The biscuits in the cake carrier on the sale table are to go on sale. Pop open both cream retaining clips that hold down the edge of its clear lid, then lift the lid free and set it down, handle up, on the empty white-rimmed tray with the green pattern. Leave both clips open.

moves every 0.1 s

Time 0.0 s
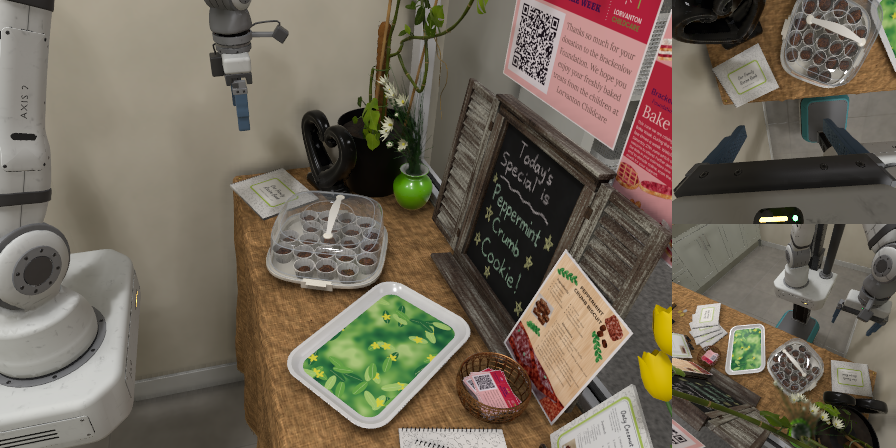C536 R455610495500600501524501403110e414518418

R500500500500500500460
R505502499499497499460
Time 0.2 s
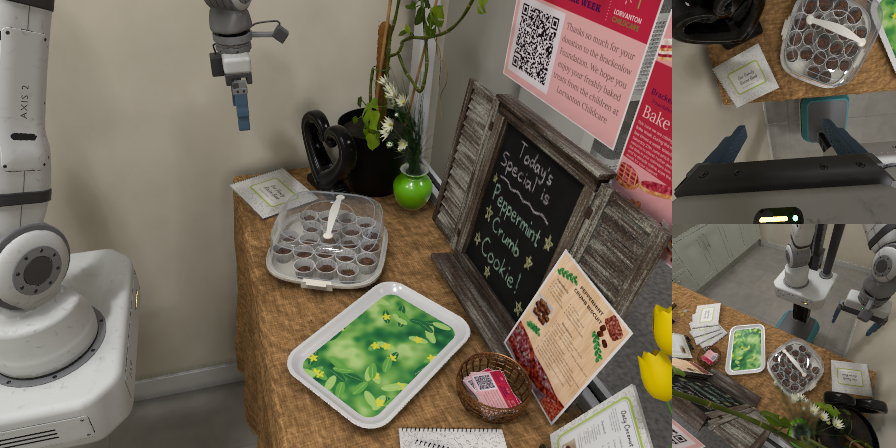C536 R455610495500600501524501403109e414518418

R513506498498491497460
R523512497497484494460
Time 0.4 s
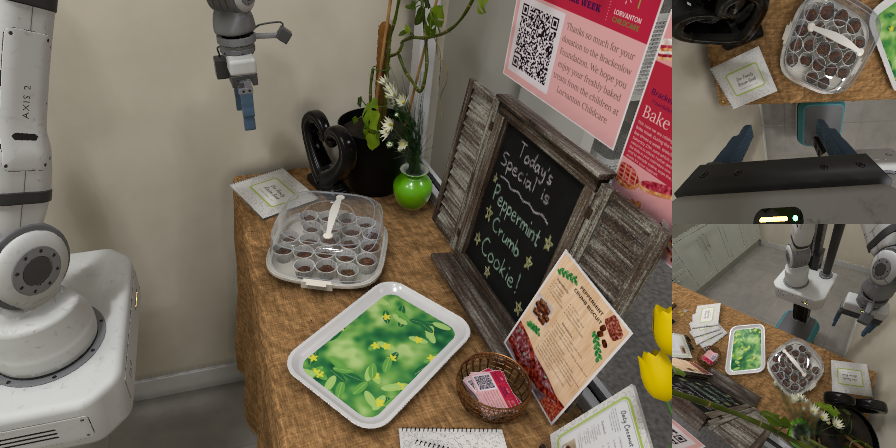C536 R459612494502600499532498405086e414518419

R531517496495479491460
R536519495495475490460
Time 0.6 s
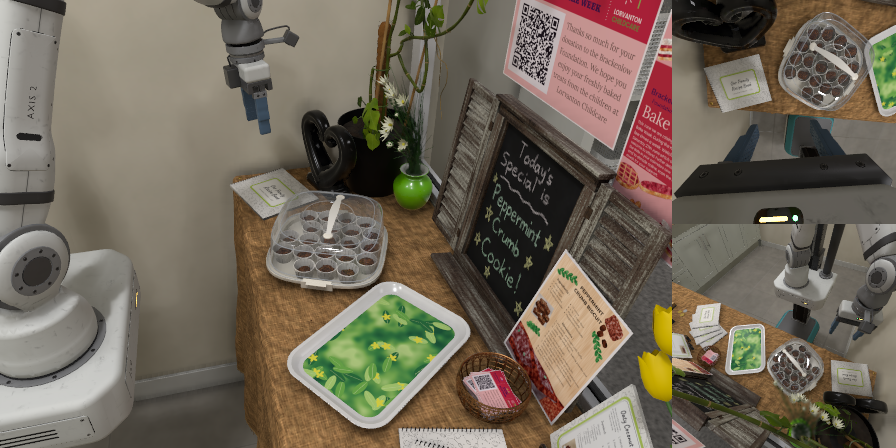C536 R465616493510599496546492412068e416520421

R539520496494473489460
R540520495494473489460
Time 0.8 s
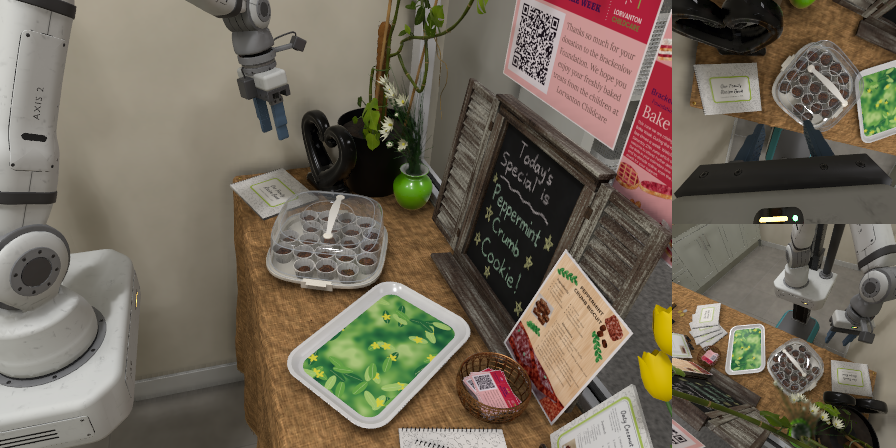C536 R472619493516599495558487420055e419521424

R540521496494473489460
R540521497494473489460
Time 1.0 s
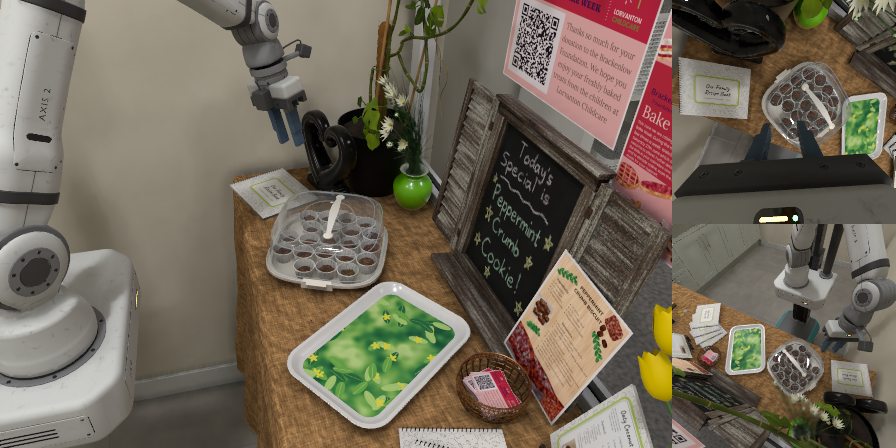C536 R482624492526596495574477437032e421523426

R540521498494472489463
R539525502495473489500
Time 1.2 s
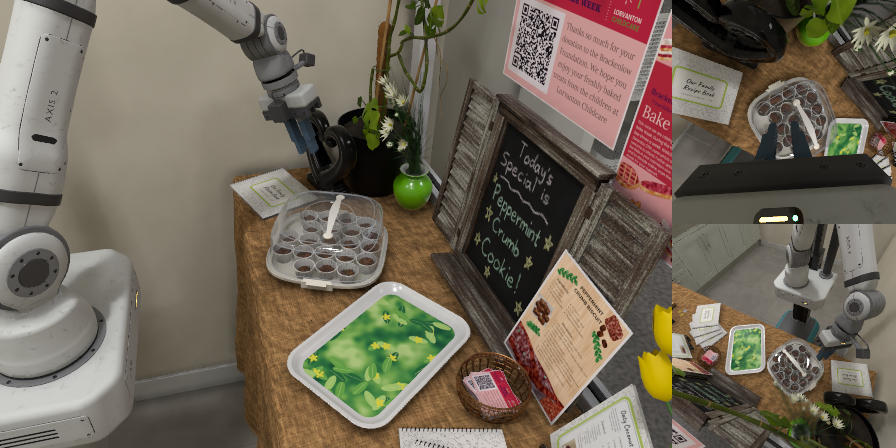C536 R490629492534594497583469453014e424524428

R538531508495475489500
R532536517496480491500
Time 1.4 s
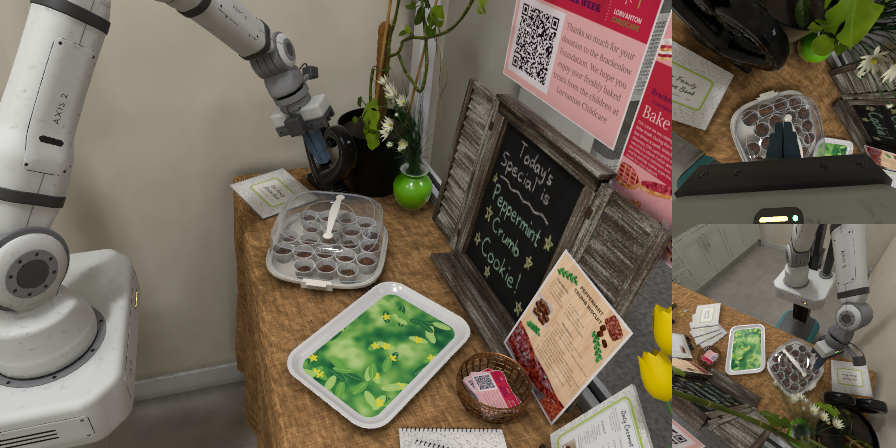C536 R496634493540592500586463466001e428527431

R524538524497486494500
R515533524499492497500
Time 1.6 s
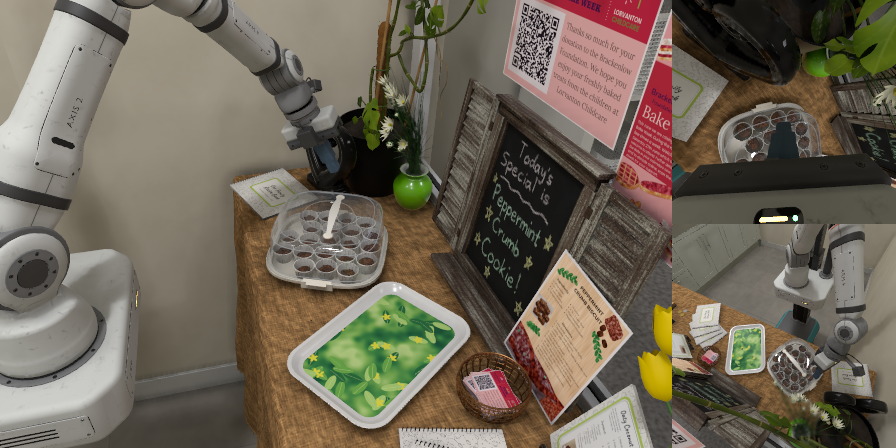C536 R502644499544590502588458478000e432532436

R508526521500496498500
R504515514
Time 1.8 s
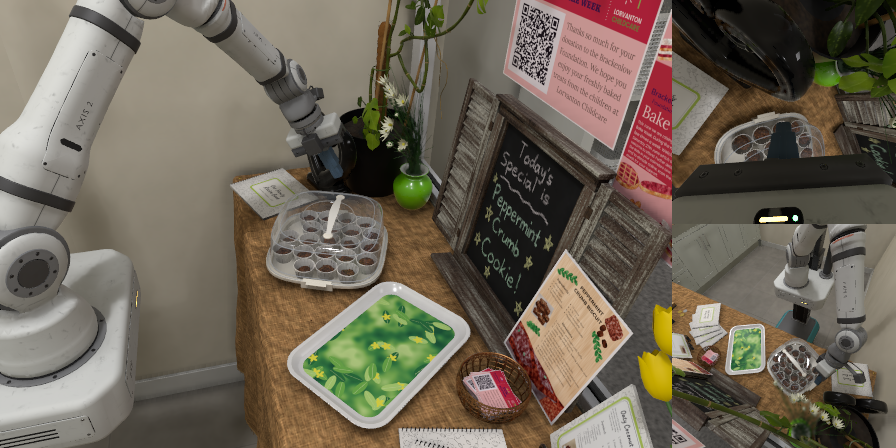C536 R504648503545589503588457480000e435537441

hold
R500500501
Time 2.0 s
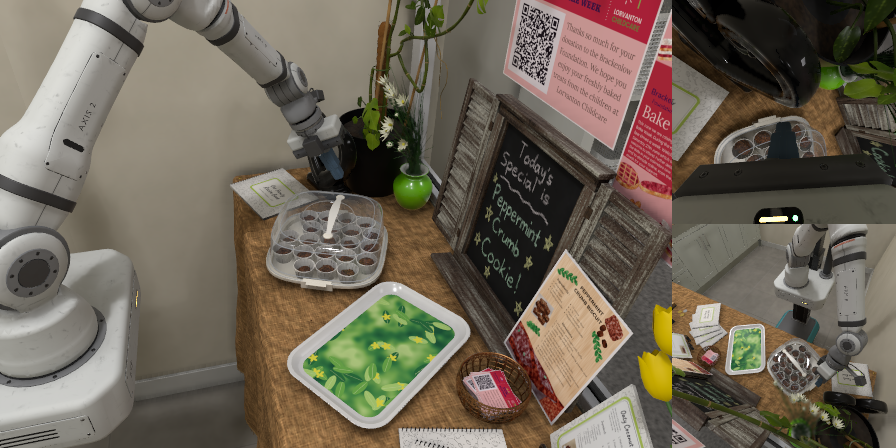C536 R504649503545589503588457479000e436538442

hold
R500500500
R500506500
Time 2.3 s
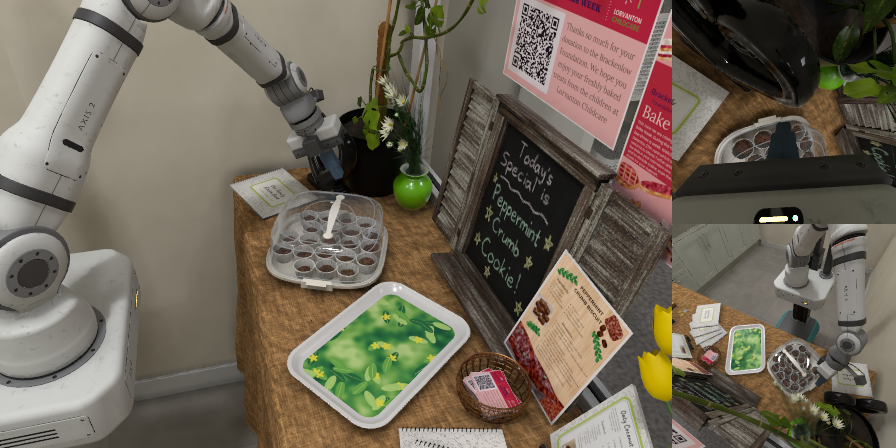C536 R504649503545589503588456479000e436538442

R501515500
R501527501500501500500
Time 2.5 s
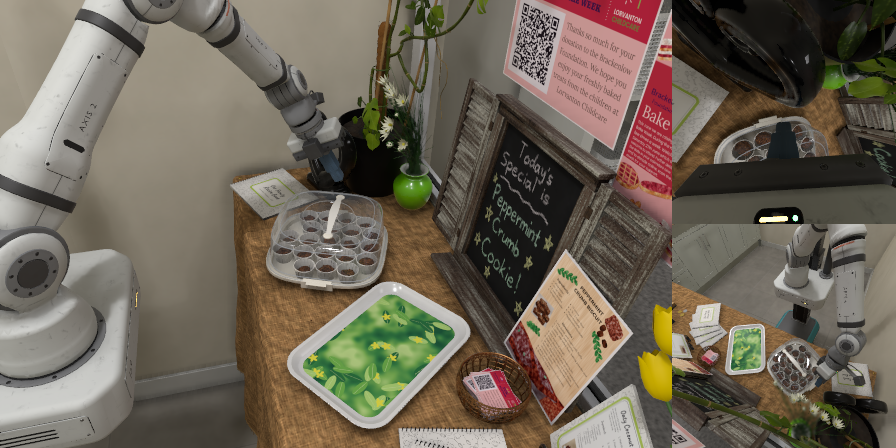C536 R504652503545589503588457479000e437539443

R501536501
R500536501
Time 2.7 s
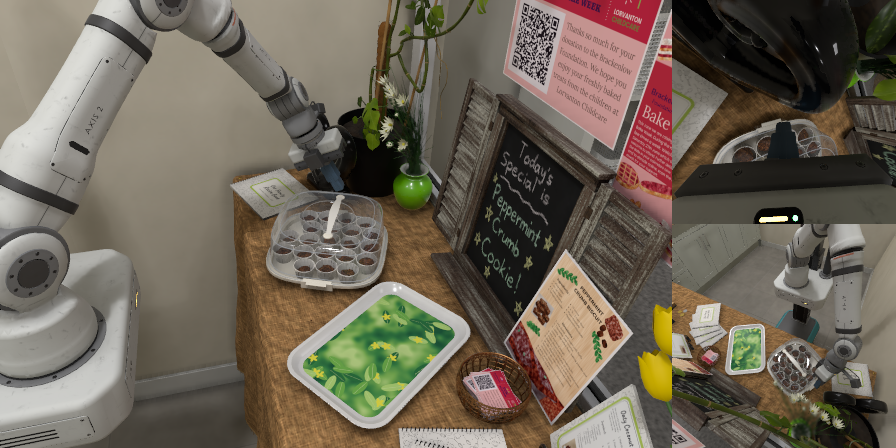C536 R504659504545589503587456478000e439543446

R500529500
R500519500
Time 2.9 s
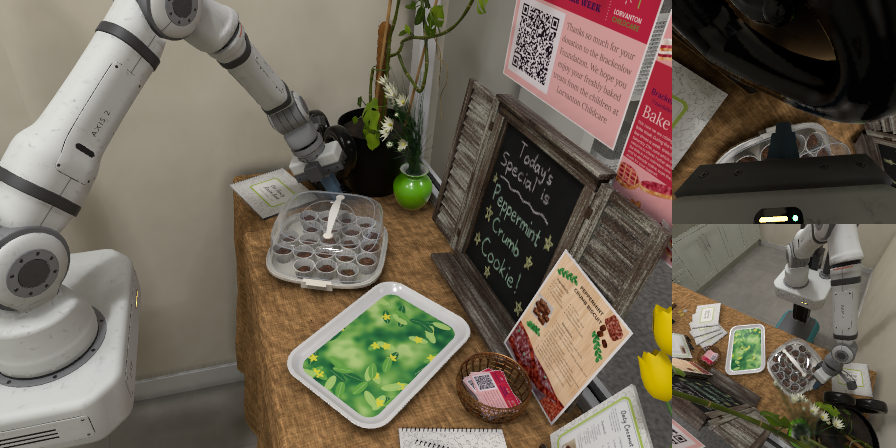C536 R504665504545589503587456478000e440547449

R500513500
R500509500
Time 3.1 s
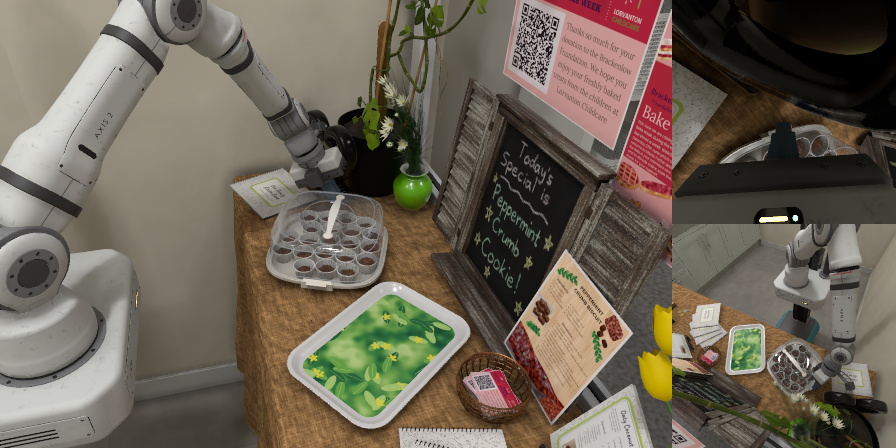C536 R504668504545589503587456478000e441548450

R500507501
R500505502
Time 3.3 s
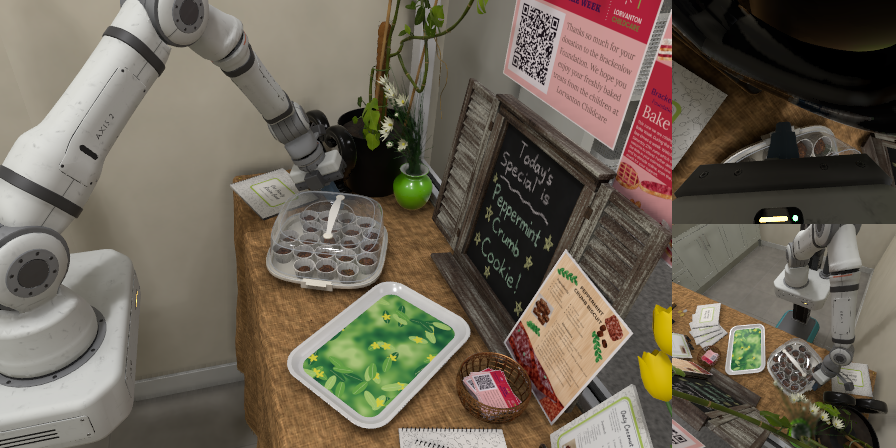C536 R504669504545589503587456478000e441549450

R500506503
R500508504
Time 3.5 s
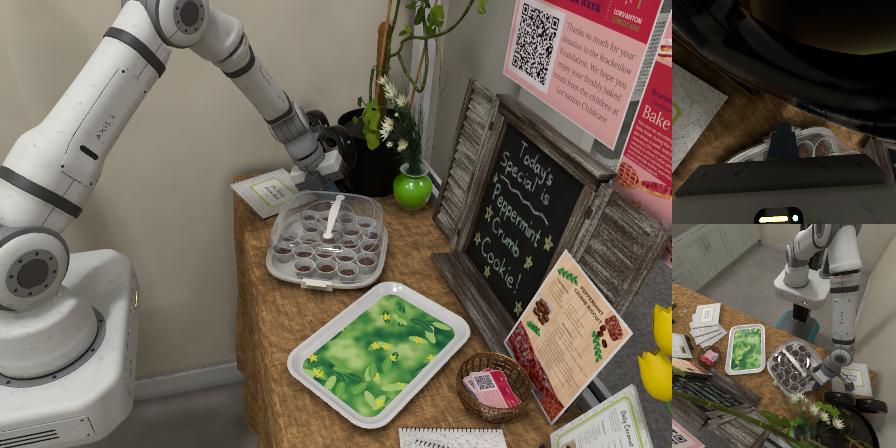C536 R504670504545589503587456478000e442550451

R500508503
R500507501
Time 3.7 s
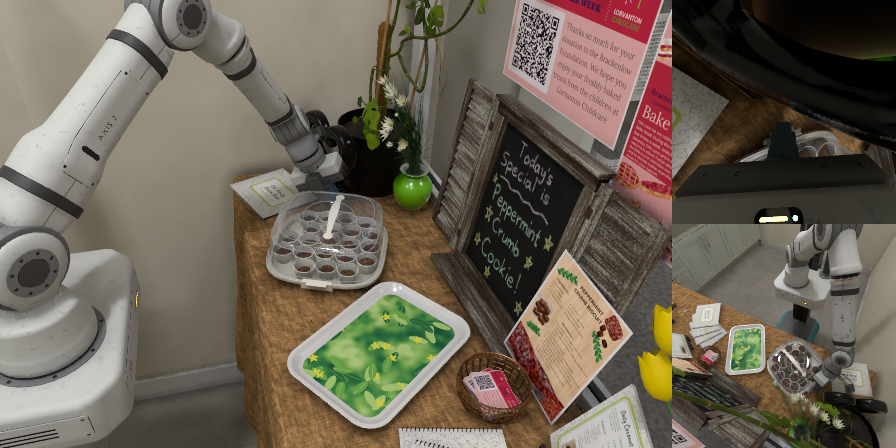C536 R505672506545589503587456478000e442551452

R500506500
hold
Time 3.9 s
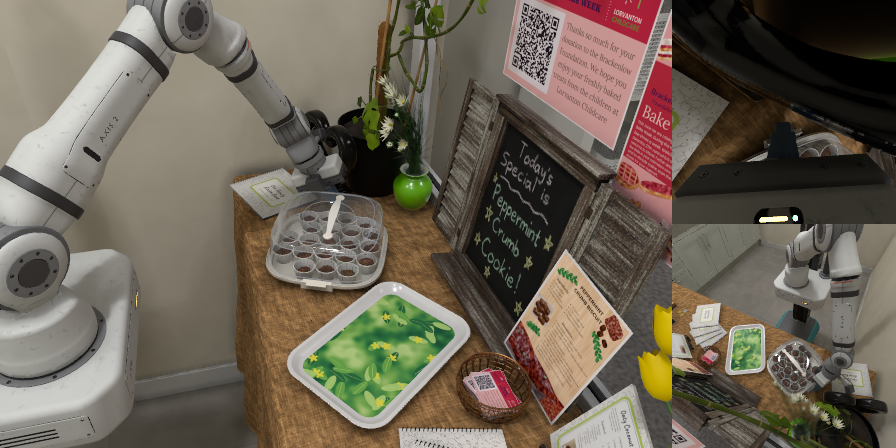C536 R505673506545589503587456478000e442552452

R499503499
hold
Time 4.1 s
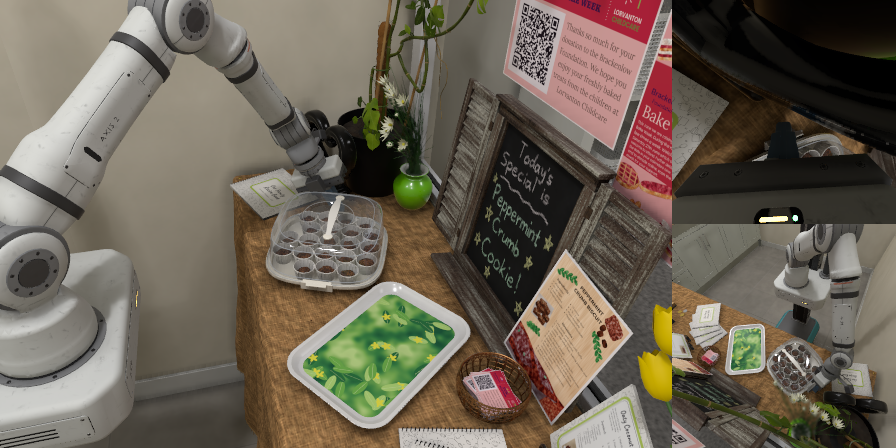C536 R505673506545589503587456478000e442552452

hold
R500498499
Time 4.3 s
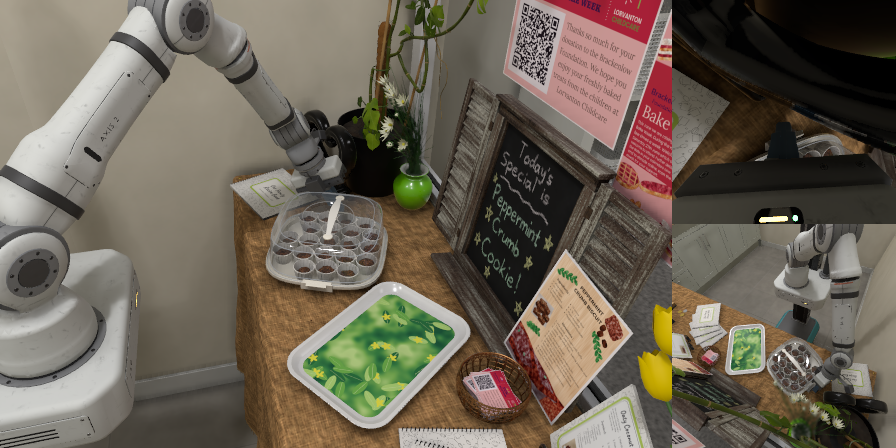C536 R504674506545589503587456478000e442552452

R500488499
R500474500
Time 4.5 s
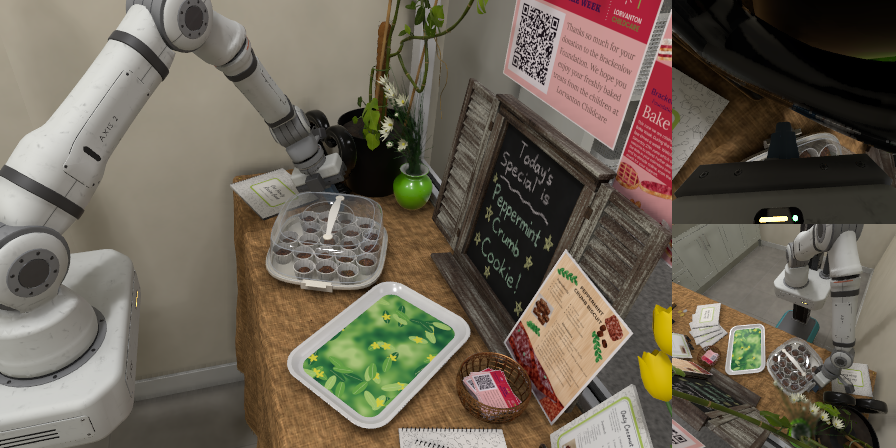C536 R505671506545589503587456478000e442551452

R500458499
R499449495
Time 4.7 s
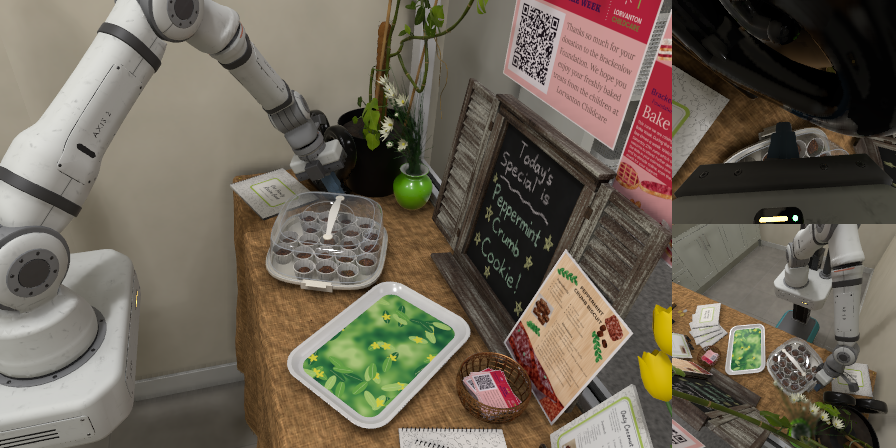C536 R505662505545589503587456478000e440547449

R498446487500500502500
R496450478500500504500
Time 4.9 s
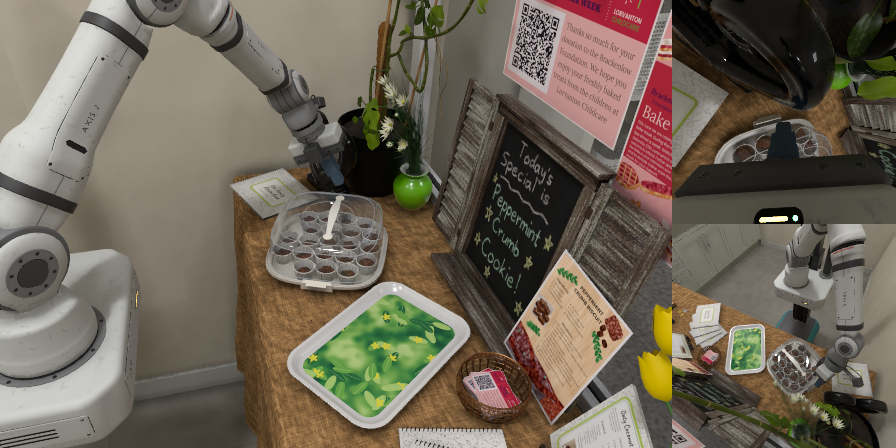C536 R504651502544590503588458478000e437540444

R494463464500500507500
R491479452500499510500
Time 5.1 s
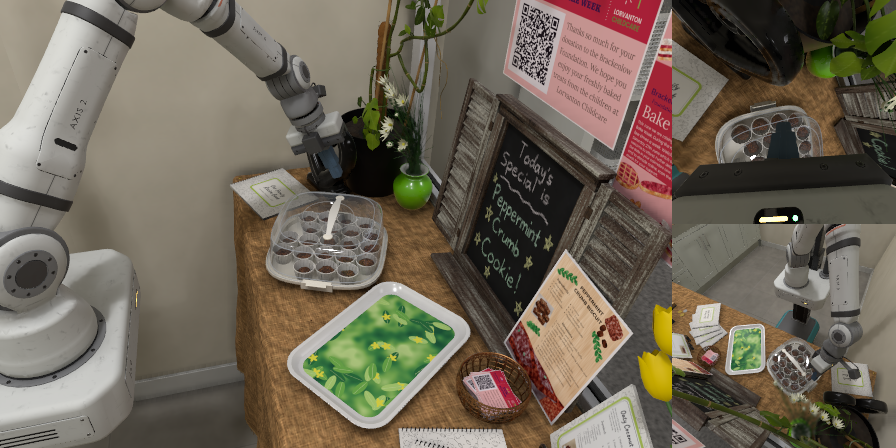C536 R502644494539592503590463479000e435534437

R489492444500499512500
R489498442500499513500
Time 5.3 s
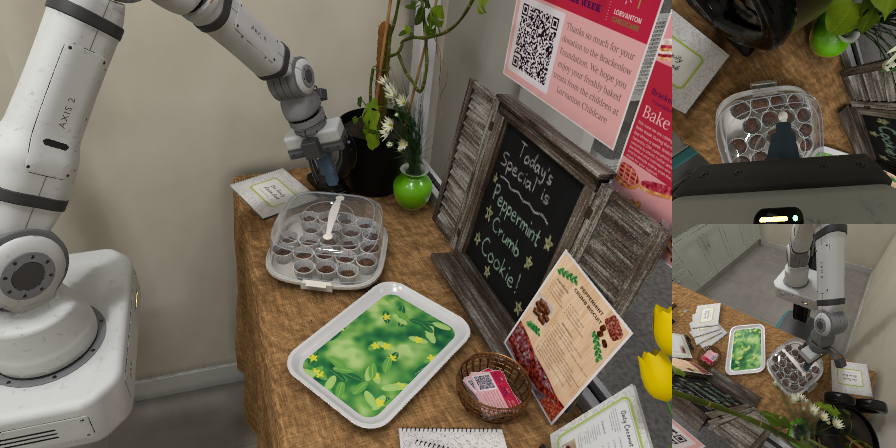C536 R500643483531595504593471479000e434529429

R489501442500499513500
R489501442500499513500
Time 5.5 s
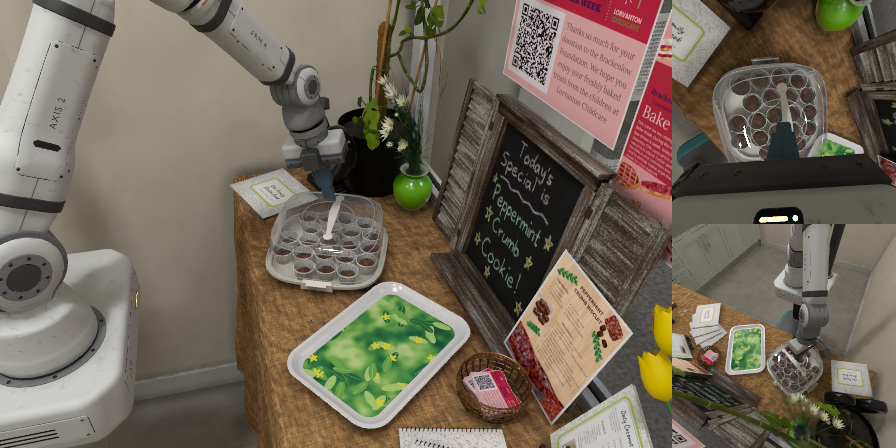C536 R498643471522597505596479480000e434525422

R488501442500499513500
R488502442500499512500
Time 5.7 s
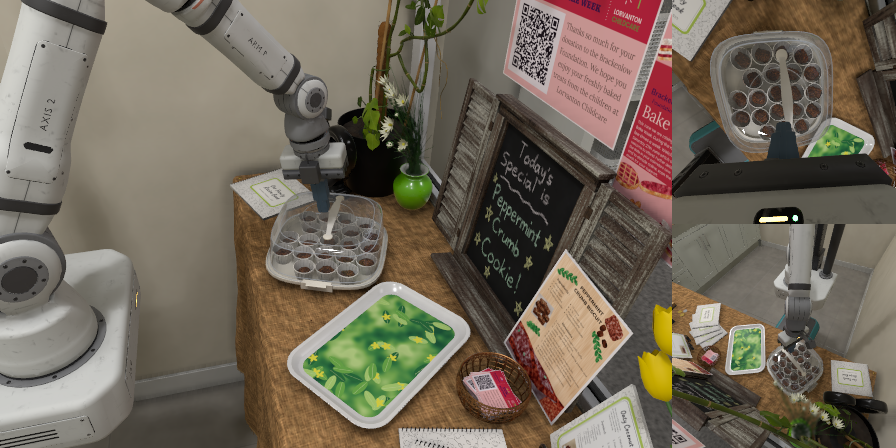C536 R496643459513599505597488481000e433523416

R489506444500499511500
R490511448500499510500
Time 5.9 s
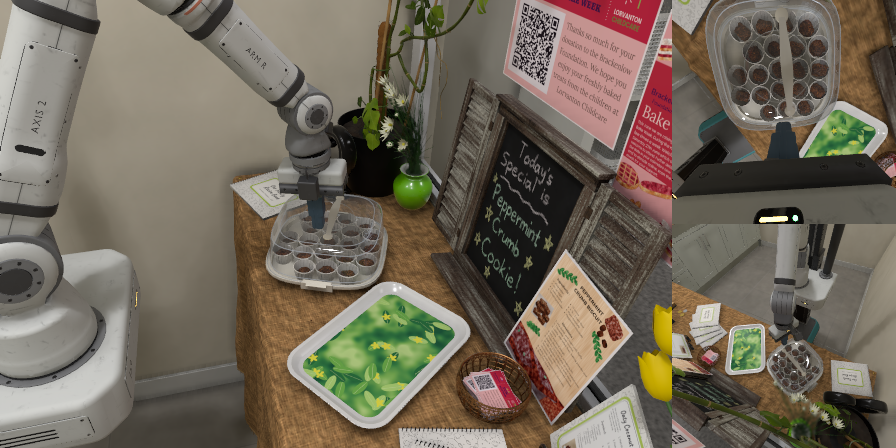C536 R494644450507600506598494481000e433521410

R492515461499500507500
R494517474499500504500
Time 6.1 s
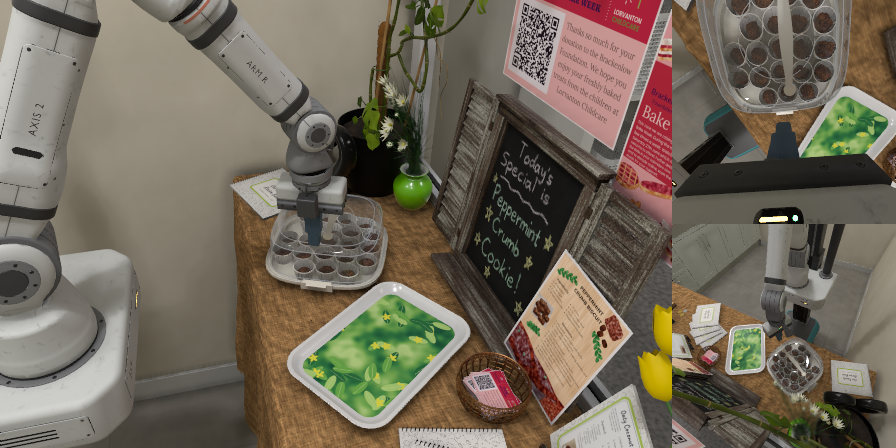C536 R492648440501600506598500481000e435521407

R497512487
hold
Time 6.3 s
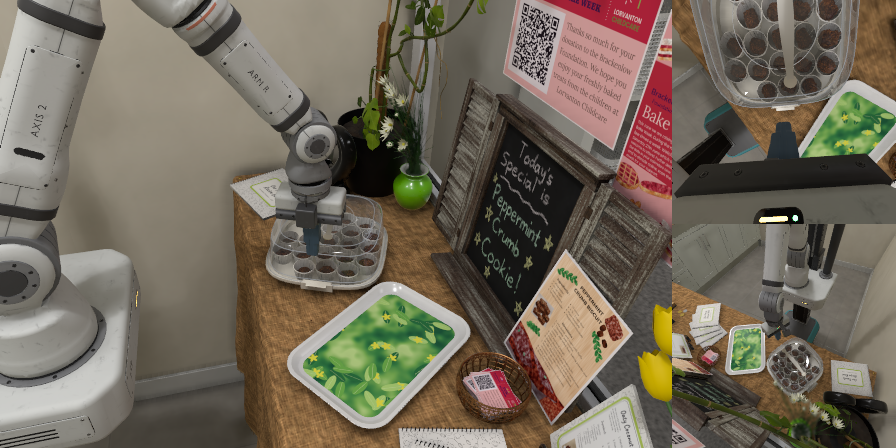C536 R492650438500600506598501482000e436522406

hold
hold
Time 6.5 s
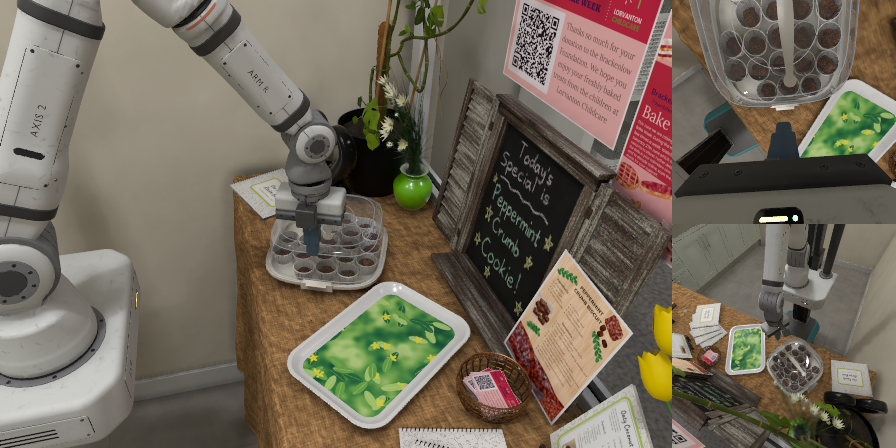C536 R492650438501600505598500482000e436522406

R500510500
R500521499500499500500
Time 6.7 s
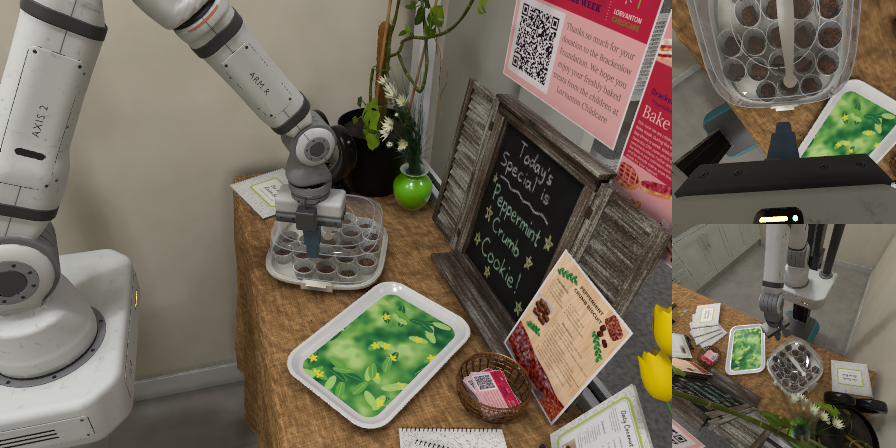C536 R492651438501600505598500482000e437522407

R500533499
R501537499500499500500
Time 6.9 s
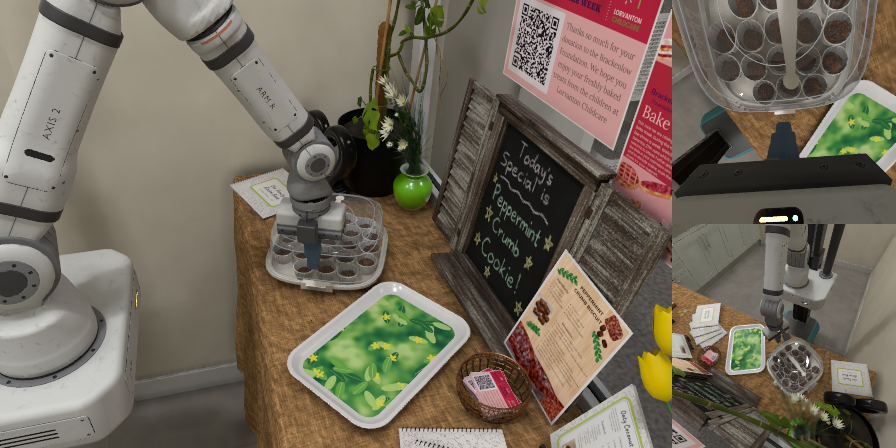C536 R492657438500600505598500482000e441525409

R500534499
R500526500
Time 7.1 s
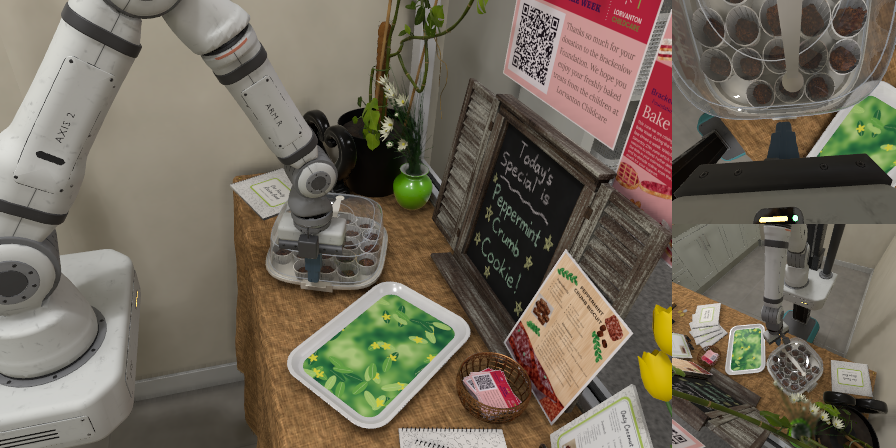C536 R492666437500600505599501483000e447528411

R500517500
R500511500
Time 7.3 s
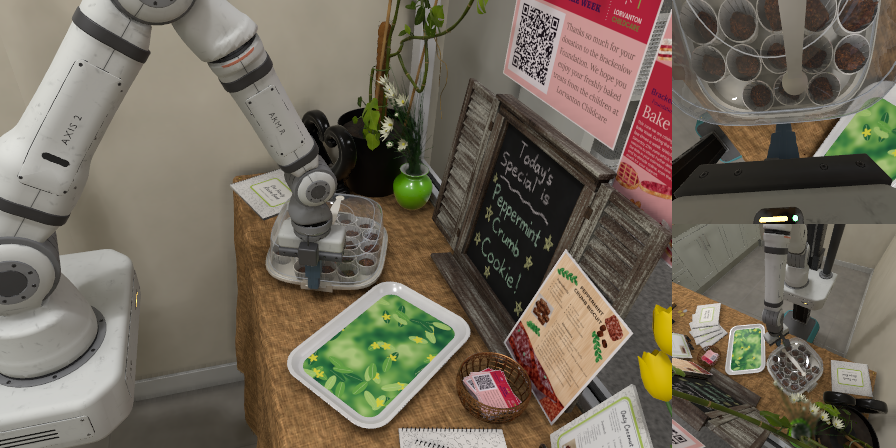C536 R492669437500600505599501483000e449531413

R500507499
R500506499
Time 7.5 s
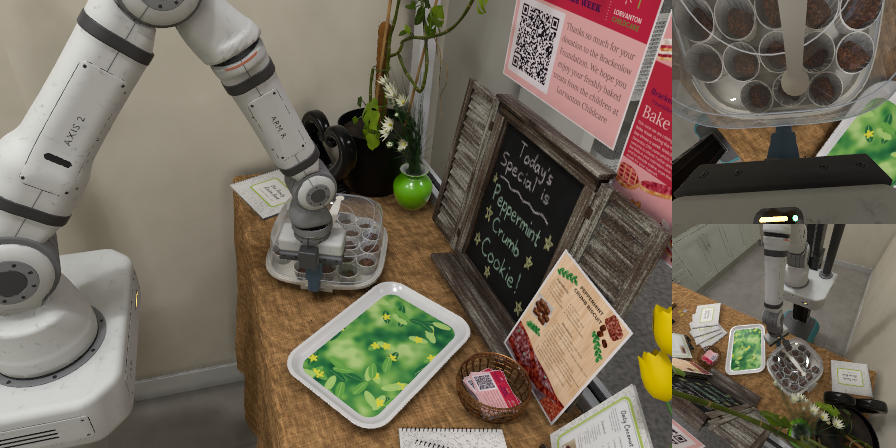C536 R492671437501600505599500483000e450531413

R499505498
R499507497
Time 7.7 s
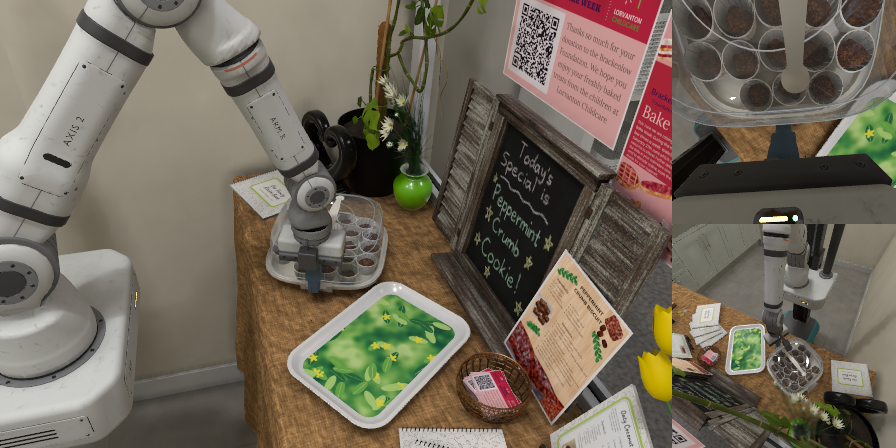C536 R492671437501600505599500483000e451532413

R499509496
R499509498
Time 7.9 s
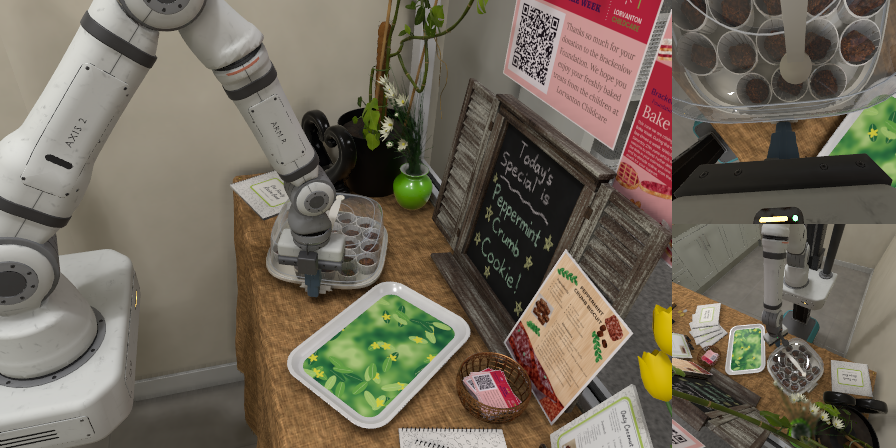C536 R492673436501600505599500483000e452532413

R500507499
R500505499
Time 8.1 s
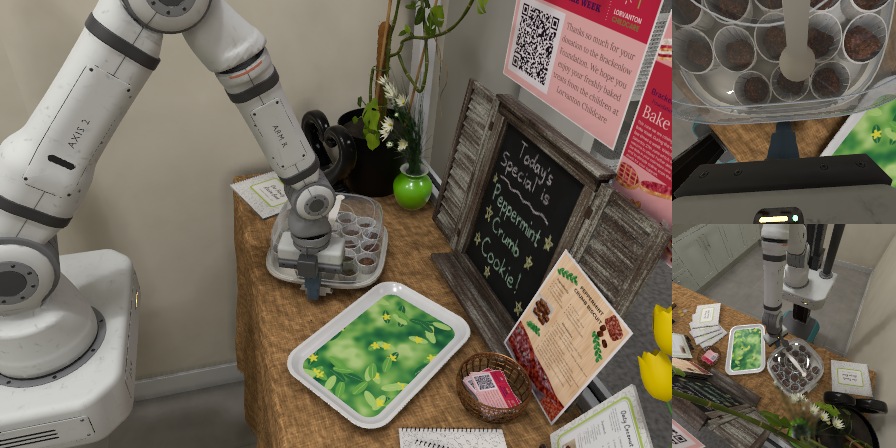C536 R492674435500600505599500483000e453533413

R500503500
hold
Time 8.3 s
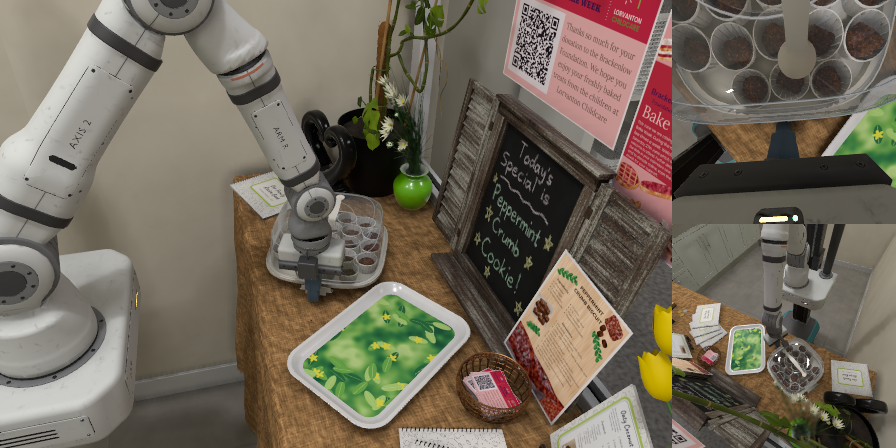C536 R492675435500600505599500483000e453534413

hold
hold
R500490499
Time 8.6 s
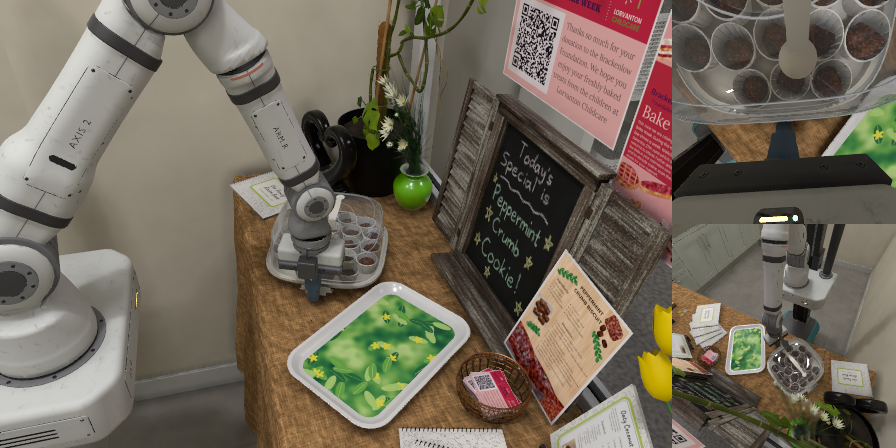C536 R492675435500600505599500483000e453534413

R500478497500499500540
R499463496500500500540
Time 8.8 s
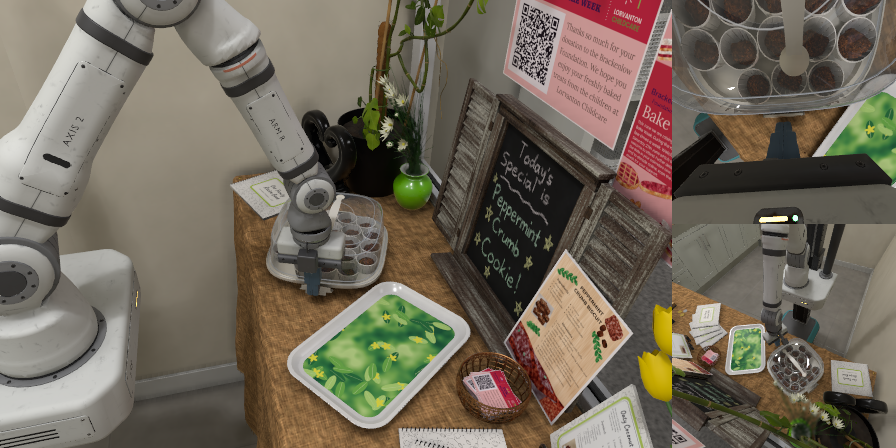C536 R492669435501600505599500484004e450531412

R499454497500500500540
R501449502500500500536
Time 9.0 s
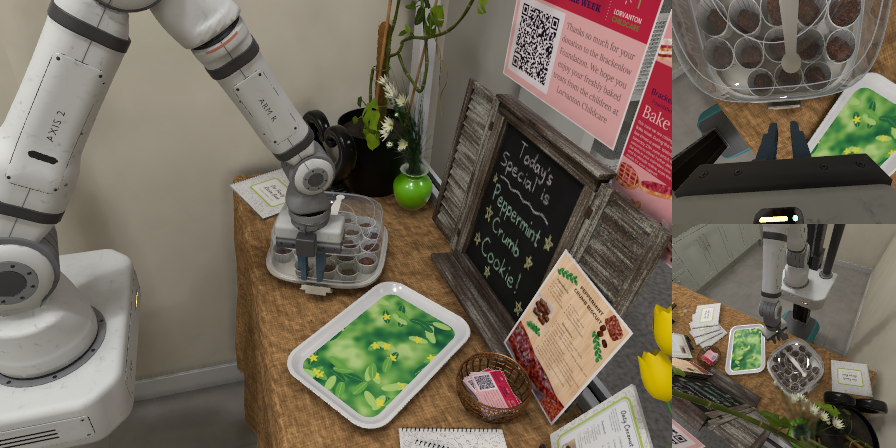C536 R492659434501600505599500483022e444526409

R503450508
R506459522499500500500
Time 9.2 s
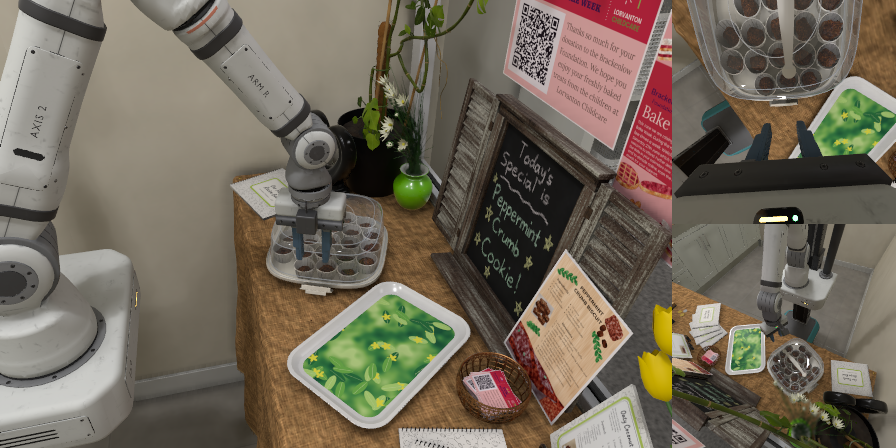C536 R492649437501600505599500483040e437522406

R510471535498500500500
R512485546
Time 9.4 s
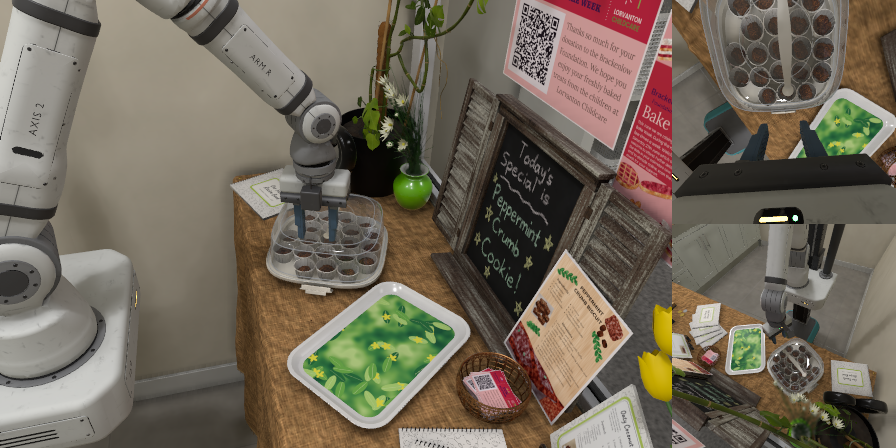C536 R494644442501600504599500483044e435521407

R514495550498500501500
R513500550498500501500
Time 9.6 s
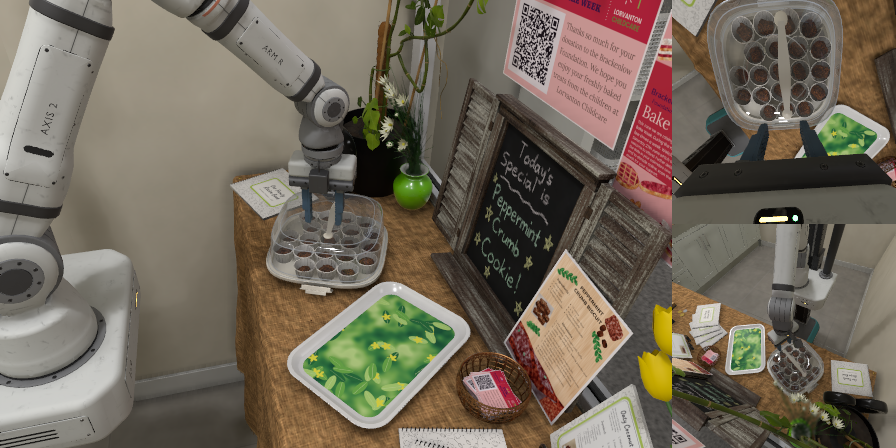C536 R496643452500600502599500483044e437524413

R513501547498500500500
R510500538
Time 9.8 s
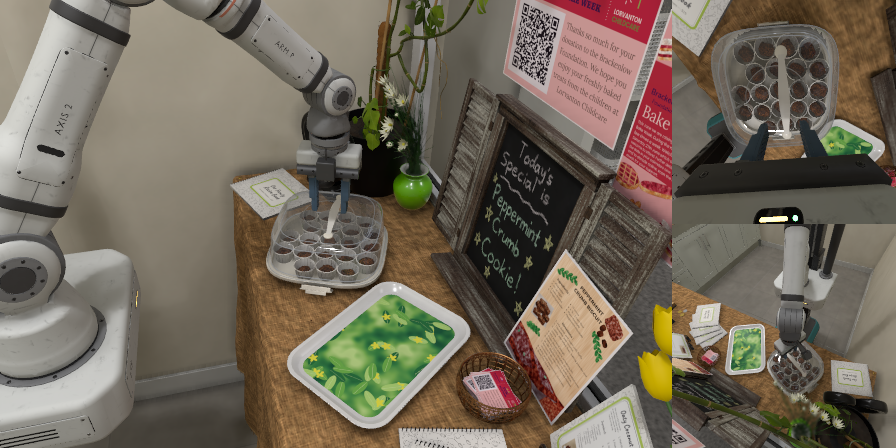C536 R499643462500600500599500483044e440527418

R507499527
R503500514500500500500
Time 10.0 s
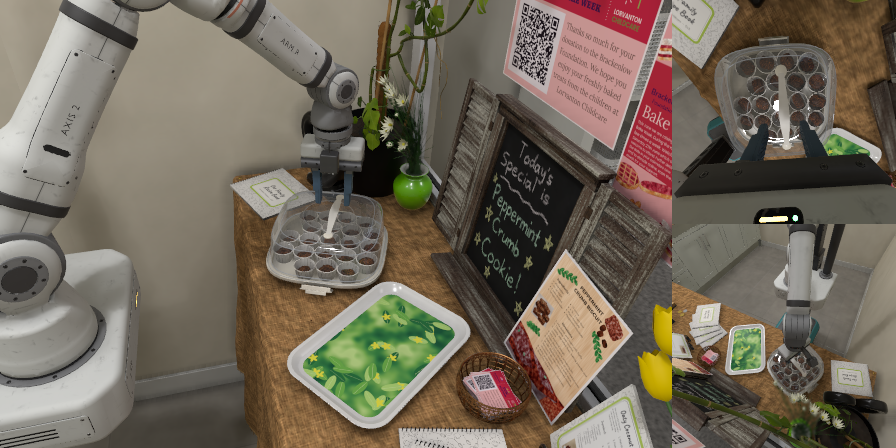C536 R501643469500600500599500484044e442529422

R501500505
hold
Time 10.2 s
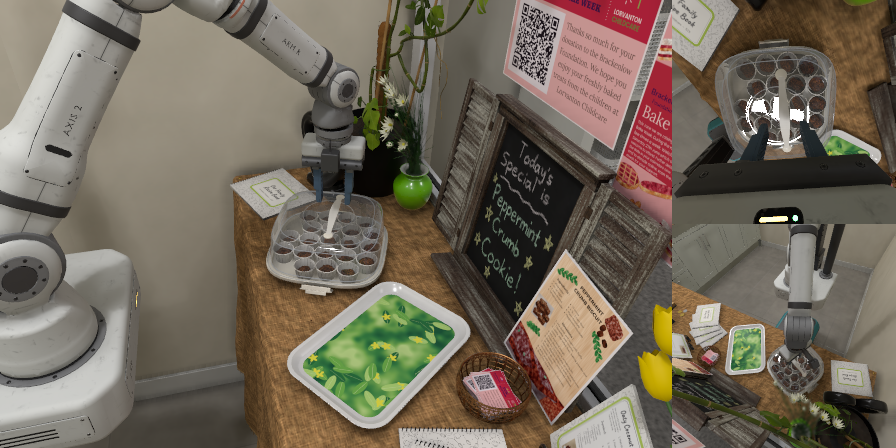C536 R501643470500600500599500483044e442530423

hold
R500509500
R501519502500500500488
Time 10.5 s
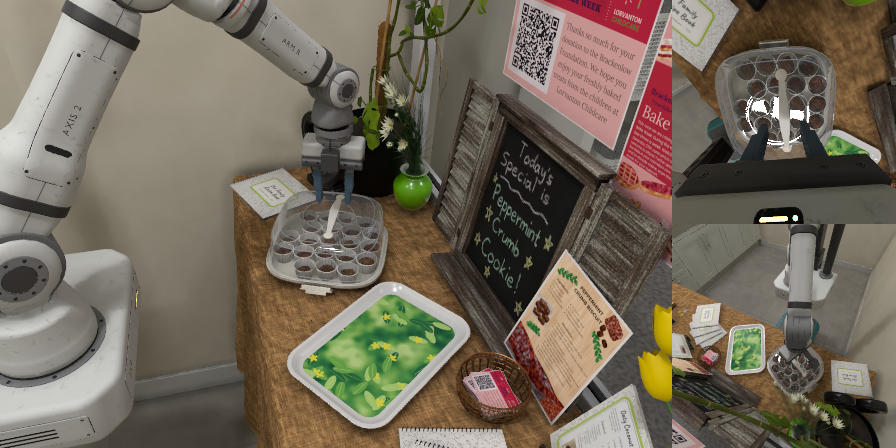C536 R501644470500600500599500483044e442530423

R501523502
R501518501
